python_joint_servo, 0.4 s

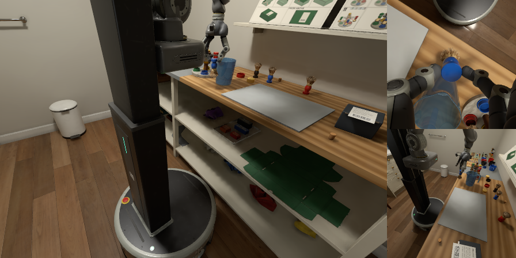R joints -2 22 22 125 -30 51 -92, 431 133 1022, -10 -10 -99, -42 91 -5, 32, tips 0 -29 176, 30 116 165, 0 27 178, -30 116 164. Torso joints 863. Base. Camera -310 -583 1226, 54 64 -55, 78 -63 3
arm.servo_j([-0.033, 0.388, 0.392, 2.175, -0.521, 0.886, -1.599])
arm.gripper.move(0.032)
arm.move_thumb(0.000, -0.029, 0.176)
arm.move_index(0.030, 0.116, 0.165)
arm.move_middle(0.000, 0.027, 0.178)
arm.move_ring(-0.030, 0.116, 0.164)
torso.move(0.863)
base.move(0.000, 0.000, 0.000)

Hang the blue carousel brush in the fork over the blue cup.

arm.servo_j([-0.187, 0.567, 0.435, 1.869, -0.590, 1.124, -1.744])
arm.gripper.move(0.017)
arm.move_thumb(0.000, -0.026, 0.175)
arm.move_index(0.030, 0.120, 0.161)
arm.move_middle(0.000, 0.024, 0.177)
